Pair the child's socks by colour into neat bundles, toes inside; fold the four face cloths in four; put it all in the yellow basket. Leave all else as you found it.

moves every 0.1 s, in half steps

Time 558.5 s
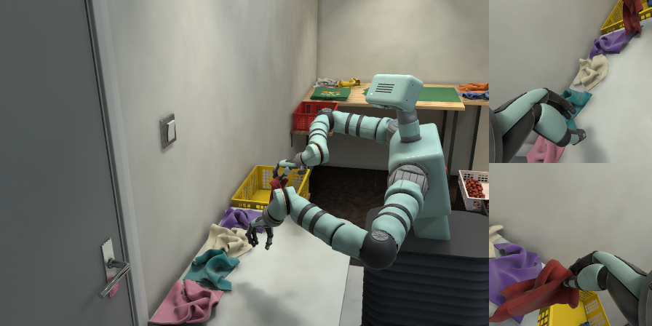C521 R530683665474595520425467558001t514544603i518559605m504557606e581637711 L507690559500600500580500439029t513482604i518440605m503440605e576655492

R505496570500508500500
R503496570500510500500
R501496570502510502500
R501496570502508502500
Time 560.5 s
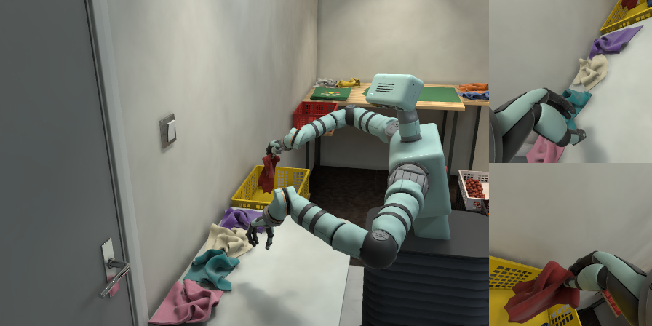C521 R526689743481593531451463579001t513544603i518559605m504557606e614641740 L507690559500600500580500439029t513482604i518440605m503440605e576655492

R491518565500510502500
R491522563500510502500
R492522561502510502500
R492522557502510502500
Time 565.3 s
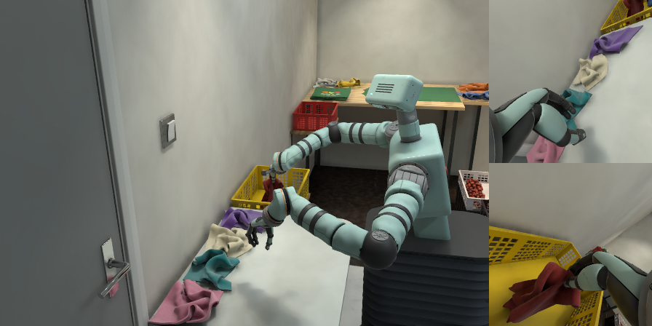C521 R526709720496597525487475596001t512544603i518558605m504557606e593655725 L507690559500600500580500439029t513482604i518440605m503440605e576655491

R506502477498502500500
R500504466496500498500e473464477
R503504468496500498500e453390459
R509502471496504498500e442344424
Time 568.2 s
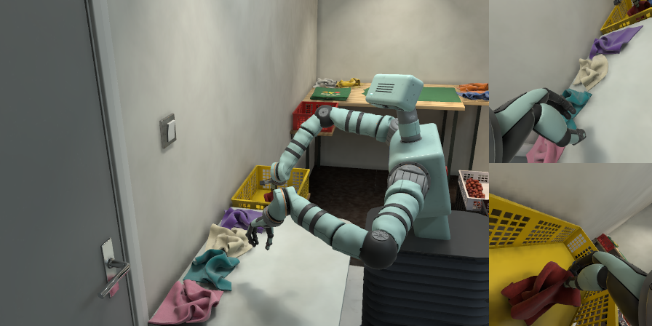C521 R527724719500599514495486599001t512544603i518558605m504557606e580633709 L507690559500600500580500439029t513482604i518440605m503440605e576655491

R503522524496500500500
R503522524494500501500
R501522524
R501520524496500500500
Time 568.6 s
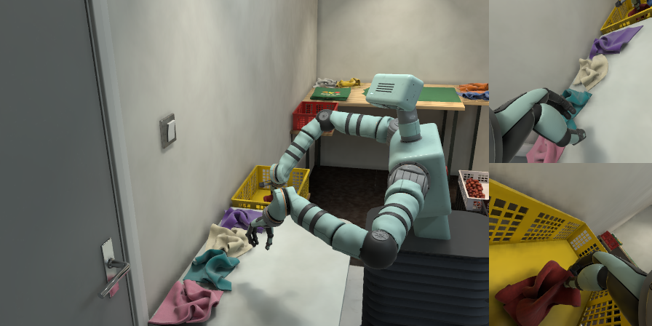C521 R527730724500599511495489599001t512544603i518558605m504557606e582638711 L507690559500600500580500439029t513482604i518440605m503440605e576655491

R502520522
R502522522496500502500
R501522524
R501520524496500500500
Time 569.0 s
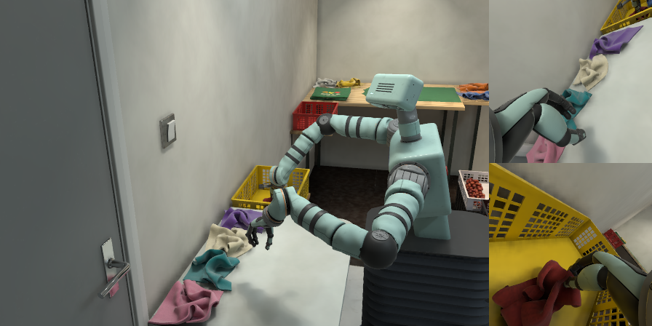C521 R526735729499600508495492600001t512544603i518558605m504557606e583643713 L507690559500600500580500439029t513482604i518440605m503440605e576655491

R501520524
R503520524498500500500
R503520524498500500500
R503520524496500500500
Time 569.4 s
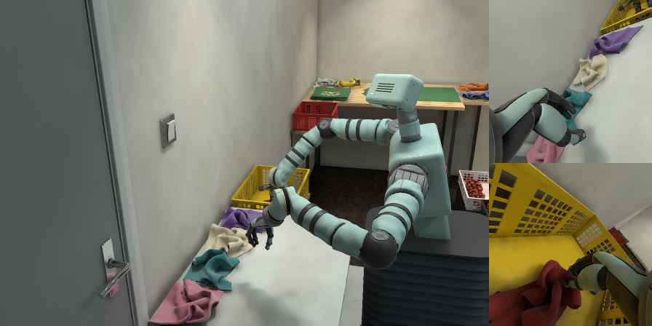C521 R526740734500600506495494600001t512543603i518558605m504557606e584648715 L507690559500600500580500439029t513482604i518440605m503440605e576655491

R500518522
R502514520498500502500
R502512516
R501508512
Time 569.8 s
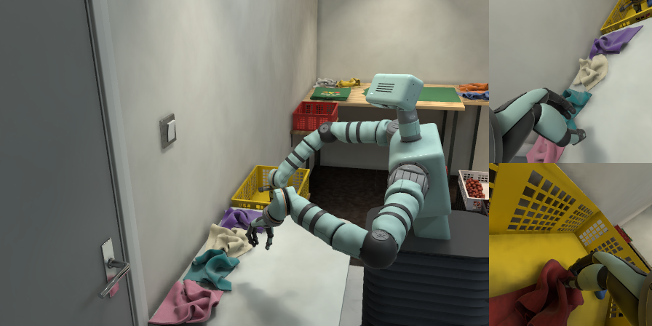C521 R526745738500600504496496600001t512543603i518558605m504557606e585653715 L507690559500600500580500439029t513482604i518440605m503440605e576655491

R503502506
hold
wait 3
Rt503518492
Rt502507497i499492498m500495498
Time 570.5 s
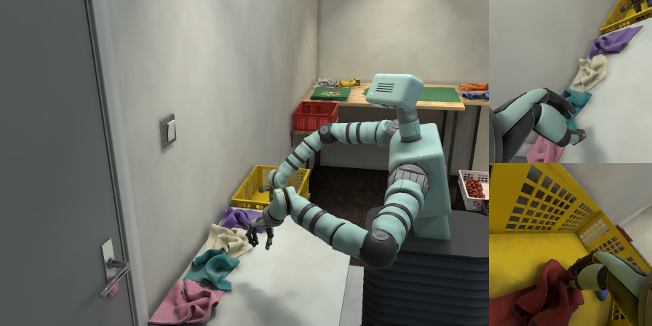C521 R526745739499600504495496600002t512543604i518558605m504557606e585653715 L507690559500600500580500439029t513482604i518440605m503440605e576655491

R502496502498500500500t501487501i500500499m500502499
Rt501478501i500505500m500507500
R502496500500500500500t501473500i500507500m500508500
Rt500479499
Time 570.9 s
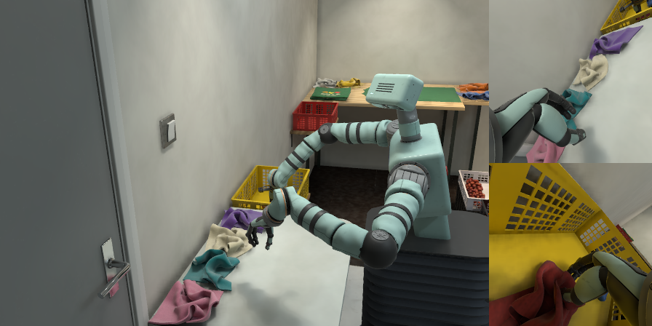C521 R526745739500600504495496600029t513521605i518563605m504563605e585653715 L507690559500600500580500439029t513482604i518440605m503440605e576655491

Rt500489500m500502500
hold
Rt500499500
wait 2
R504496500
hold
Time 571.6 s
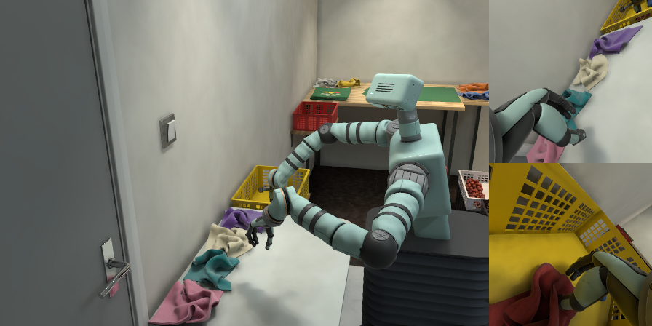C521 R526745739499600504495496600037t513514604i518564605m504564605e585653715 L507690559500600500580500439029t513482604i518440605m503440605e576655491

R502494502
hold
hold
R504496500
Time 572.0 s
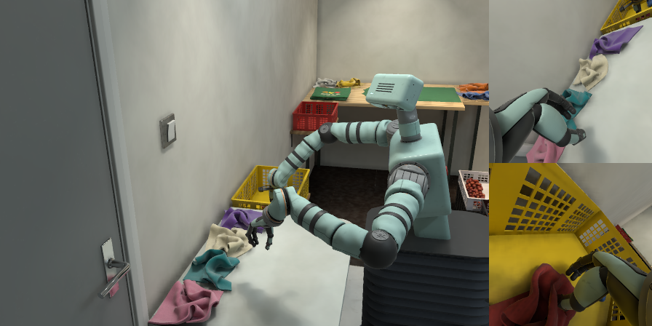C521 R526745739499600504495496600037t513514604i518564605m504564605e585653715 L507690559500600500580500439029t513482604i518440605m503440605e576655491

hold
R502494500
hold
hold
hold
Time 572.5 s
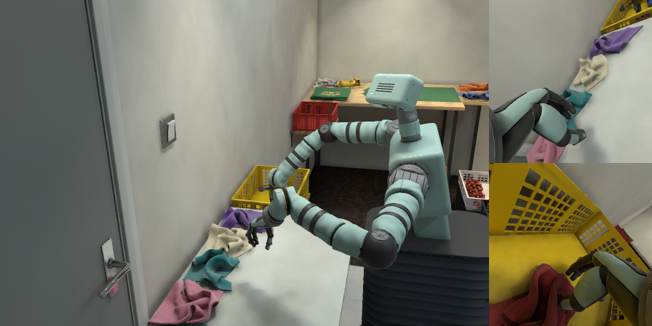C521 R526744739499600504495496600037t513514604i518564605m504564605e585653716 L507690559500600500580500439029t513482604i518440605m503440605e576655491

R502488500
R504476500
R504464498
R504458496
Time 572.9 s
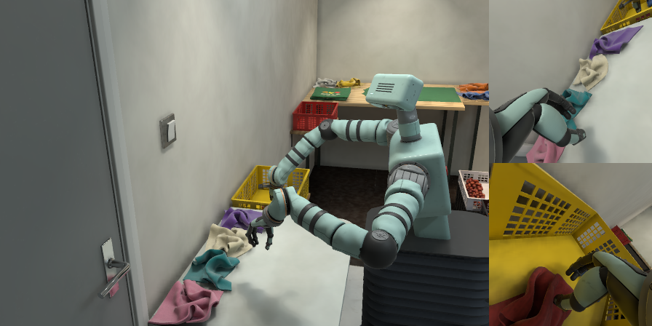C521 R526740739499600504495496600037t513514604i518564605m504564605e586649717 L507690559500600500580500439029t513482604i518440605m503440605e576655491

R501454494
R503452494e502464504
R503452490498496498500e502464504
R503454488496494498500e507468507
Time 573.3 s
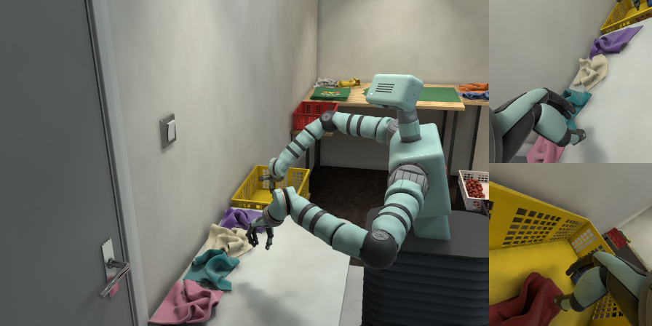C521 R526730737499600503494497600037t513514604i518564605m504564605e587640719 L507690559500600500580500439029t513482604i518440605m503440605e576655491

R504456483494494499500
R506458479494492499500
R505460475494492499500
R505460469494494499500
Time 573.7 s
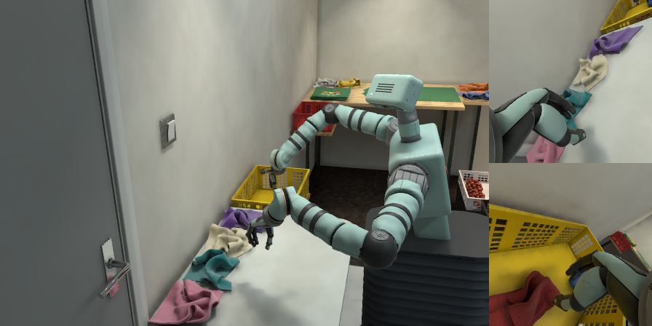C521 R527721732500600499488501599037t513514604i518564605m504564605e590633721 L507690559500600500580500439029t513482604i518440605m503440605e576655491

R504460465496494498500
R504464461496492498500
R506464459494492499500
R506466457494494499500
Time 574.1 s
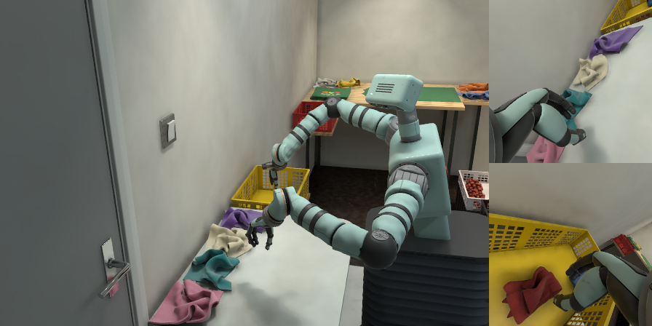C521 R527713723501600495482505598037t513514604i518564605m504564605e591626721 L507690559500600500580500439029t513482604i518440605m503440605e576655491

R506470457496494498500
R506474459496494500500
R504480465496496500500
R505486473496498498500
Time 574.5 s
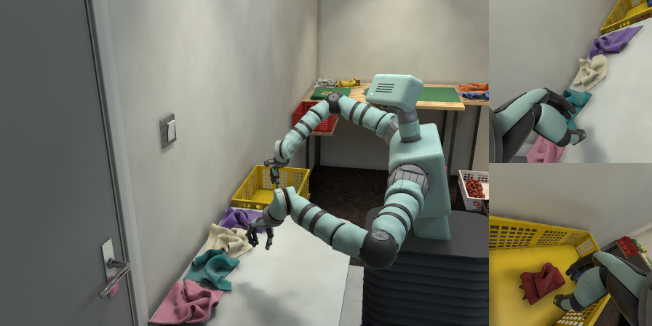C521 R528708714501600493479507597037t513514604i518564605m504564605e591622720 L507690559500600500580500439029t513482604i518440605m503440605e576655491

R503492486
hold
hold
R504496502
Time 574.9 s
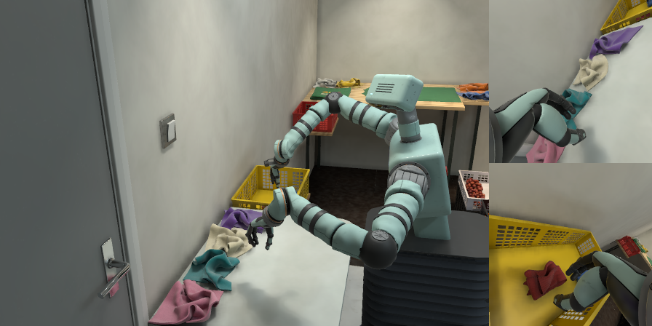C521 R528707712502600491478509597037t513514604i518564605m504564605e591622719 L507690559500600500580500439029t513482604i518440605m503440605e576655491

hold
R502498504t500497500i500503500m500503500
R501502512500502500500t500495500i500505500m500506500
R500504522500506500500i500505500m500505500
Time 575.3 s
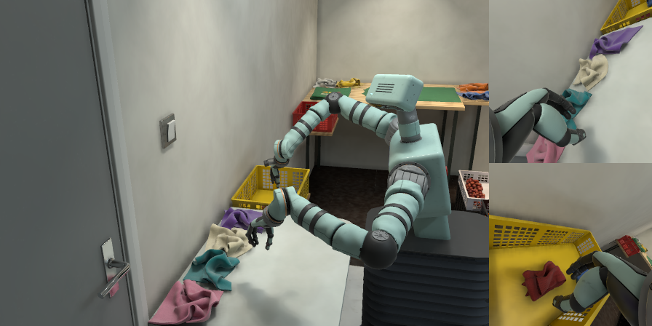C521 R528708714502600491480509598044t513511604i518568605m504568605e591622720 L507690559500600500580500439029t513482604i518440605m503440605e576655491

R499508532500508500500
R500512540502510502500
R499518544502514502500
R499522544502514500500
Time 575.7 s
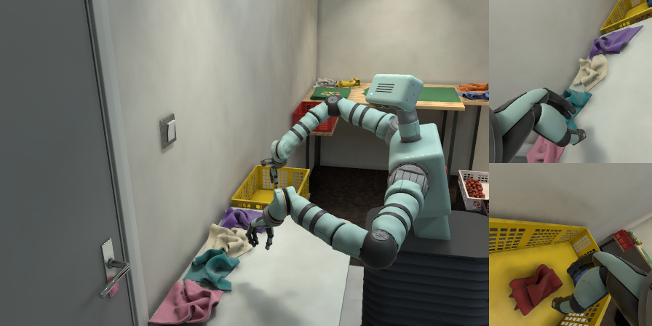C521 R527712723501600492489508599048t513509604i518570605m504570605e591625721 L507690559500600500580500439029t513482604i518440605m503440605e576655491

R498524542502514500500
R498524538500514502500
R502528534500514502500
R501530532502514502500e485528490
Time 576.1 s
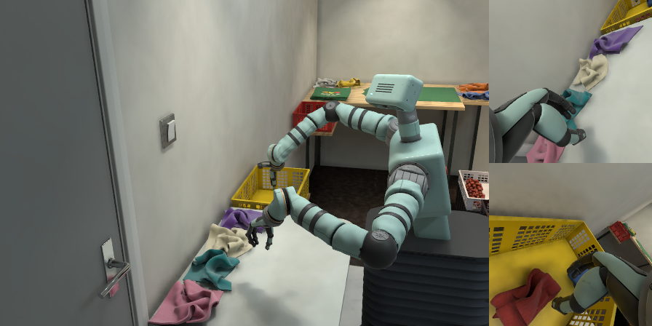C521 R527718731500600493500507600048t513509604i518570605m504570605e590631721 L507690559500600500580500439029t513482604i518440605m503440605e576655491

R501532526502512502500
R503536524502508500500
R501540524502504500500
R500544522502504502500
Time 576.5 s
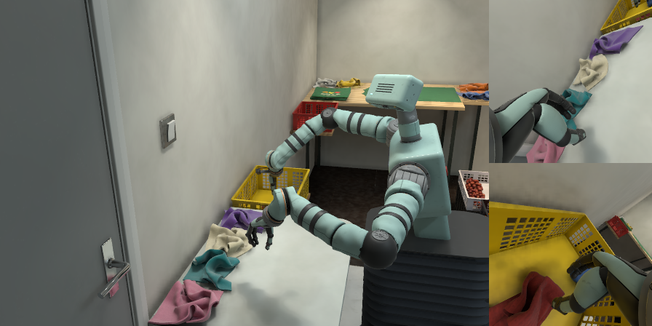C521 R526728737500600494505506600048t513509604i518570605m504570605e587638720 L507690559500600500580500439029t513482604i518440605m503440605e576655491

R502546516502506502500
R503546512
R503546508502504500500
R504546504
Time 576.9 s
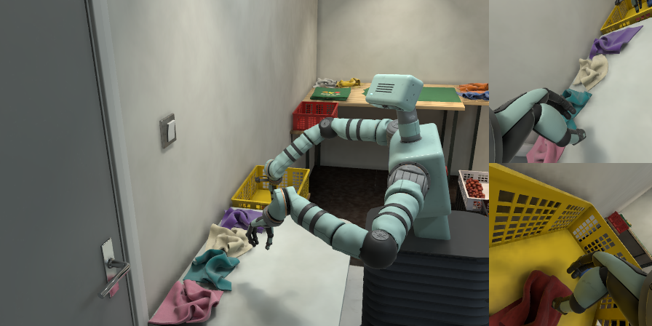C521 R526739739500600495509505599048t513509604i518570605m504570605e585648717 L507690559500600500580500439029t513482604i518440605m503440605e576655491

R504542500
R502536500
R502528500500500502500
R502522500
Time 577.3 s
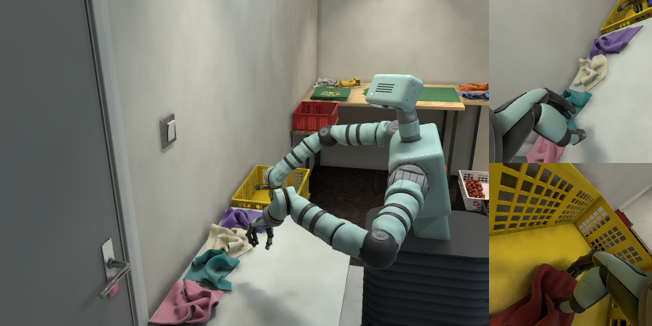C521 R526747739500600495509505599048t513509604i518570605m504570605e585656714 L507690559500600500580500439029t513482604i518440605m503440605e576655491

R504510500
R504500500t500499500
hold
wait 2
R502502500t499499501
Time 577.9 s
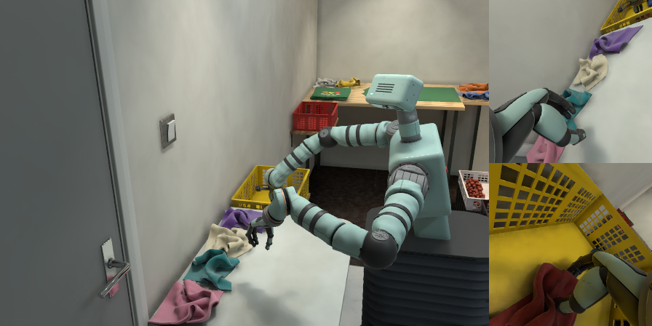C521 R526748739499600495509505599048t513509604i518570605m504570605e585657714 L507690559500600500580500439029t513482604i518440605m503440605e576655491

R502504500
hold
R504504500
Rt499499500
hold
Rt499501500i500497500m500497500
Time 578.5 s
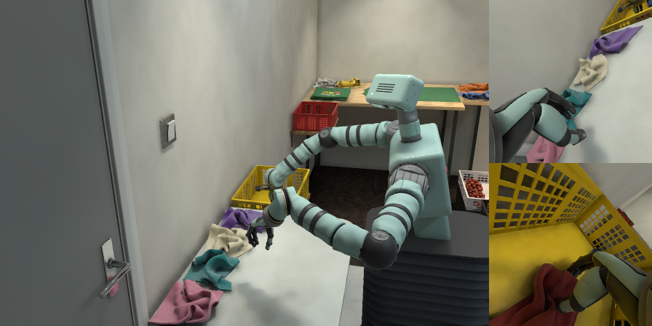C521 R526748739499600495509506599048t513509605i518570605m504570605e585658714 L507690559500600500580500439029t513482604i518440605m503440605e576655492

R504502500t500504500i500495500m500495500
Ri500495500m500495500
Ri500495500m500495500
Rt500504500i500495500m500495500
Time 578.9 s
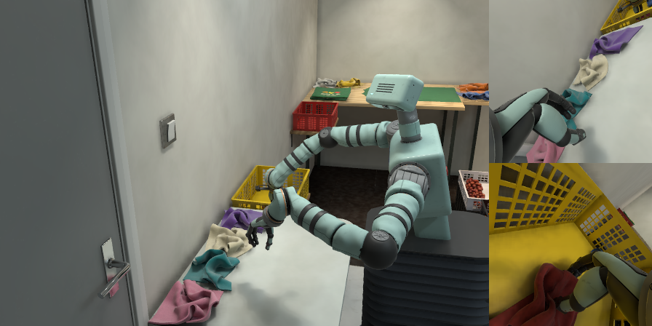C521 R526748739499600494509506599042t513510605i518564605m504564605e585658714 L507690559500600500580500439029t513482604i518440605m503440605e576655492

Rt500505500i500496500m500495500
Ri500496500m500495500
Ri500496500m500495500
Rt500505500i500496500m500495500
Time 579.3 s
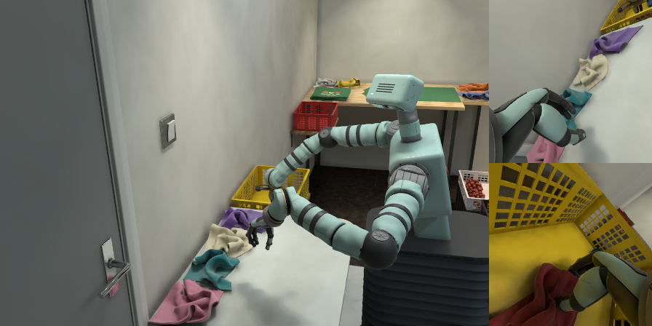C521 R526748739499600494509506599035t513511605i518559605m504558605e585658714 L507690559500600500580500439029t513482604i518440605m503440605e576655492

Rt500506500i500496500m500495500
Ri500496500m500495500
Rt500506500i500496501m500495500
Rt500507500i500496501m500495500
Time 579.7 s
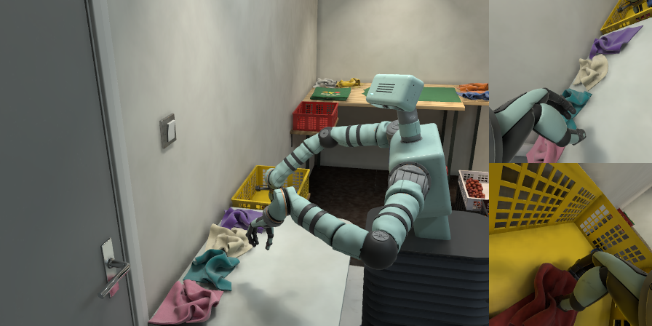C521 R526748739499600494509506599029t513512605i518554605m504552606e585658714 L507690559500600500580500439029t513482604i518440605m503440605e576655492

Rt500508500i500494500m500494500
Rt500504499i500492499m500494499
Ri500492499m500494499
Ri500494500m500495500
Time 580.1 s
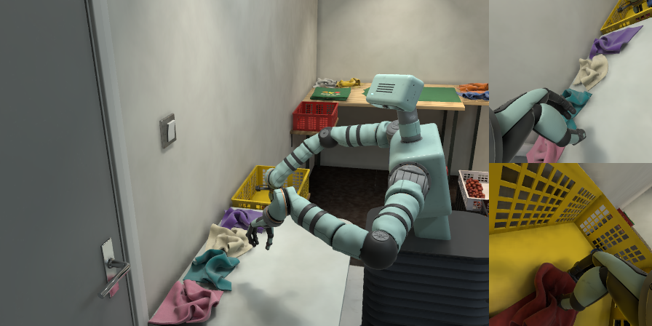C521 R526748739499600494509506599020t513513605i518546605m504545605e585658714 L507690559500600500580500439029t513482604i518440605m503440605e576655492

Ri500495500m500496500
Ri500494499m500495500
Rt500505500i500498499m500499500
Rt501513499i499494498m500497499
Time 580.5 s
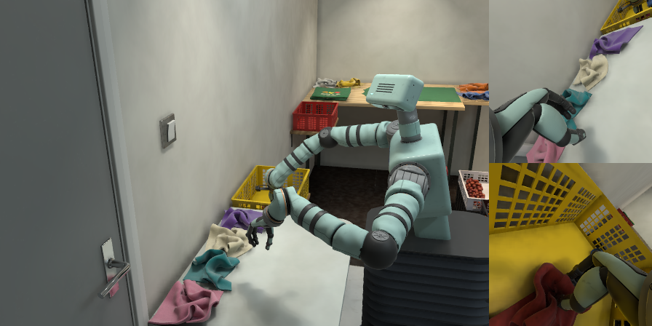C521 R526748739499600495509506599015t513513604i518541605m504540605e585658714 L507690559500600500580500439029t513482604i518440605m503440605e576655492

Rt501521496i499490496m500495497
Rt502525494i498487494m500493496
Rt502522494i498488494m501493497
Rt502521494m501493498
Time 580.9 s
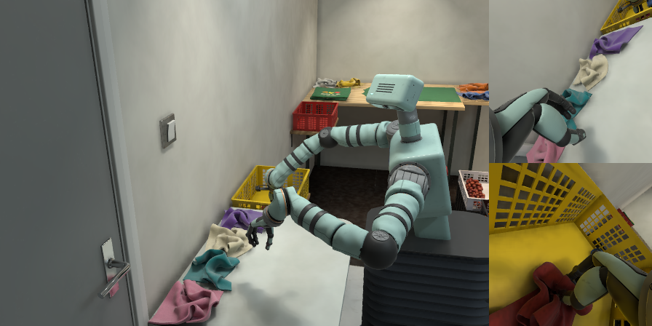C521 R526748739499600495509505599003t513521604i518537604m503537604e585658714 L507690559500600500580500439029t513482604i518440605m503440605e576655492

Rt502521494
Rt502522494
Rt502522493
R502500500i499488494
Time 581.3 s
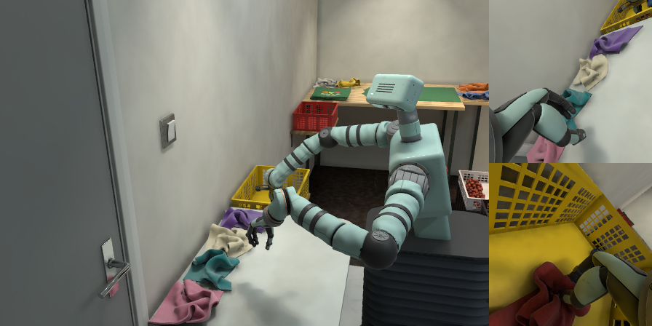C521 R526748739499600495509505599002t513522604i517537604m505537605e585658714 L507690559500600500580500439029t513482604i518440605m503440605e576655492

R504494496t502522493m499494496
R503484492502498500500
R503470488504498500500
R502460484504498500500e494466497
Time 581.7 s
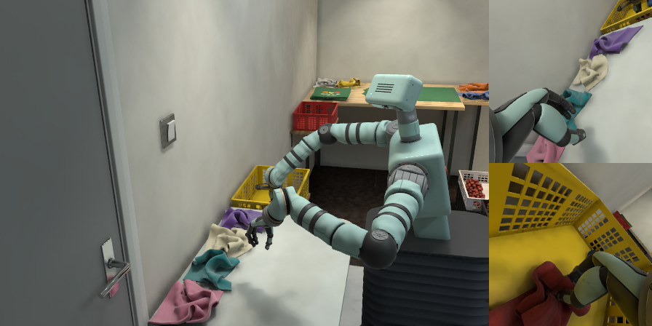C521 R526744737499600497508503600002t513522604i517537604m505537605e584654715 L507690559500600500580500439029t513482604i518440605m503440605e576655491

R502454482504498500500
R502450482504498500500
R500450484504496500500
R501448486506494499500
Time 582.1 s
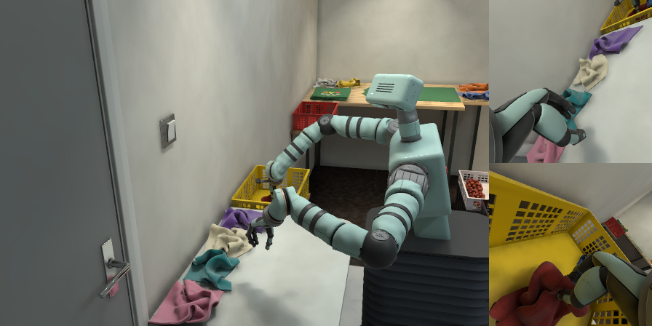C521 R526733733499600500505500600002t513522604i517537604m505537605e584644715 L507690559500600500580500439029t513482604i518440605m503440605e576655491

R503448486508492499500
R503448486508490501500
R501448486508488501500
R501448488508488499500
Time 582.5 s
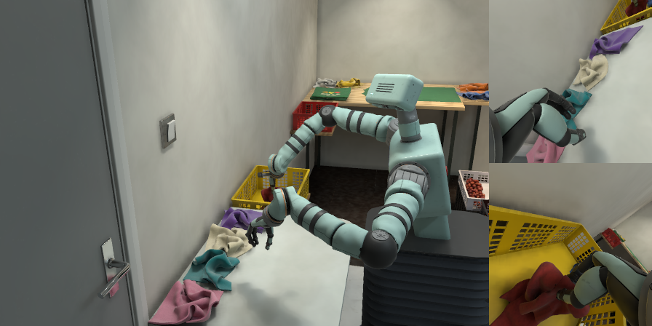C521 R526722730498600507497493600002t513522604i517537604m505537605e585635716 L507690559500600500580500439029t513482604i518440605m503440605e576655491

R503450488508488499500
R503450488508488501500
R503448490508488501500e504466496
R503448490508488501500
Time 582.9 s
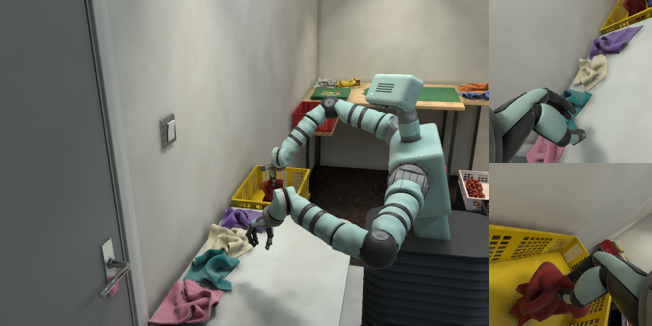C521 R526711728497599513487487598002t513522604i517537604m505537605e587626716 L507690559500600500580500439029t513482604i518440605m503440605e576655491

R503448490510488501500e510474503
R503448492510488501500e515482510
R501448494508488501500e515480508
R501446494508488501500e513478505
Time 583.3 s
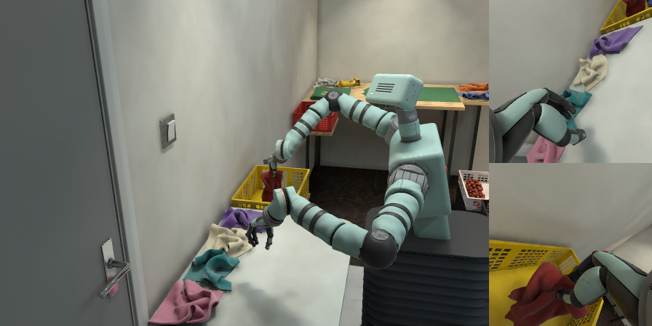C521 R525699726494598520478479595002t513522604i517537604m505537605e591619718 L507690559500600500580500439029t513482604i518440605m503440605e576655491

R503452494508488499500e510476501
R502456496508490499500e510478499
R502464498506492501500
R504474500504494502500
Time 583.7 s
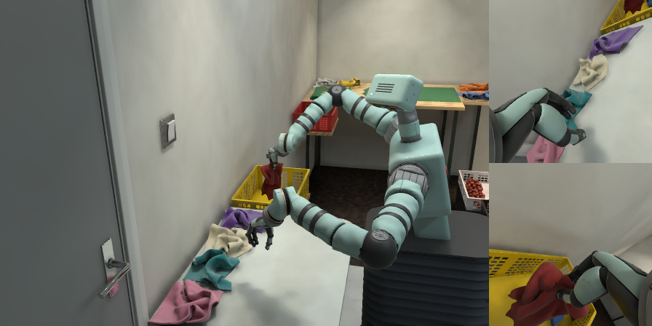C521 R525691725492597524471474592002t514522604i517537604m505537605e594614719 L507690559500600500580500439029t513482604i518440605m503440605e576655491

R504484502
hold
R502498500
hold
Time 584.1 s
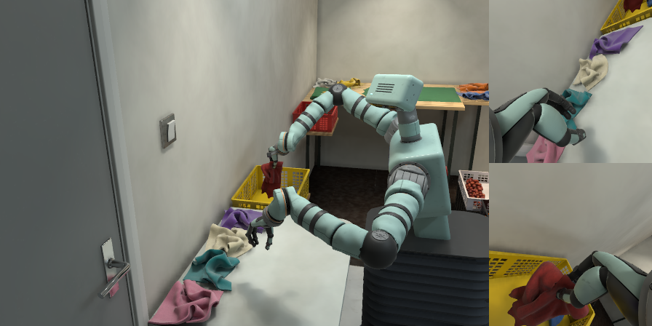C521 R526690725492597525471474592002t514522604i517538604m505537605e594613719 L507690559500600500580500439029t513482604i518440605m503440605e576655491

hold
hold
hold
hold
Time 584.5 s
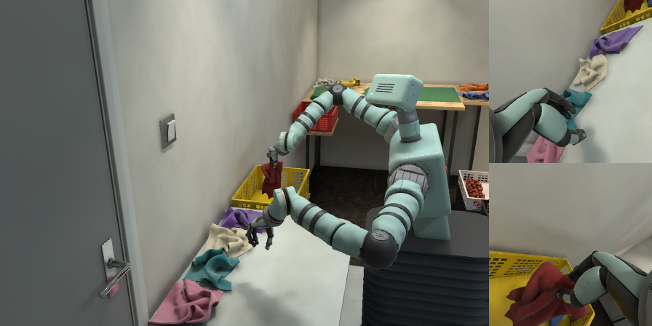C521 R526690725492597525471474592002t514522604i517538604m505537605e594613719 L507690559500600500580500439029t513482604i518440605m503440605e576655491

hold
hold
hold
hold
